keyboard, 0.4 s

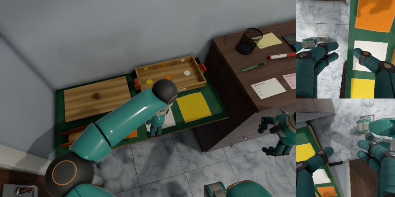R 382 594 164, 0 100 1, 9 1 -100, 45, tips 0 -32 145, 12 31 146, -12 31 146. L -11 645 230, -19 98 -9, -25 4 97, 27, tips 0 23 145, 12 -21 146, -12 -21 146. Base. Camera 814, -2 87 48, 100 3 0

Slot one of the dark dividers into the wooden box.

B 106 1 0.2
